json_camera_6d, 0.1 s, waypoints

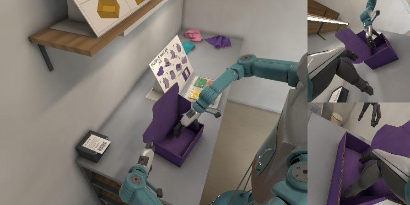R 169 150 1030, 2 73 69, -91 29 -28, 96, tips 15 -13 122, 21 104 125, 4 106 126. L -19 243 836, 6 38 92, -19 91 -36, 96, tips 15 13 123, 21 -106 124, 4 -107 125. Base. Camera 1667, -2 -73 -68
{"right": {"position": [0.169, 0.150, 1.030], "rotation": [0.407, 0.622, -0.669, -0.913, 0.293, -0.283], "gripper": 0.096, "thumb": [0.015, -0.013, 0.122], "index": [0.021, 0.104, 0.125], "middle": [0.004, 0.106, 0.126]}, "left": {"position": [-0.019, 0.243, 0.836], "rotation": [0.979, 0.155, -0.131, -0.193, 0.913, -0.361], "gripper": 0.096, "thumb": [0.015, 0.013, 0.123], "index": [0.021, -0.106, 0.124], "middle": [0.004, -0.107, 0.125]}, "base": [0.000, 0.000, 0.000]}

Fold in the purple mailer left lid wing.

{"right": {"position": [0.171, 0.172, 1.051], "rotation": [0.418, 0.617, -0.667, -0.908, 0.294, -0.297], "gripper": 0.096, "thumb": [0.015, -0.013, 0.122], "index": [0.021, 0.106, 0.125], "middle": [0.004, 0.107, 0.126]}, "left": {"position": [-0.059, 0.233, 0.851], "rotation": [0.990, 0.085, -0.116, -0.107, 0.976, -0.192], "gripper": 0.096, "thumb": [0.015, 0.013, 0.123], "index": [0.021, -0.105, 0.124], "middle": [0.004, -0.107, 0.125]}, "base": [0.000, 0.000, 0.000]}
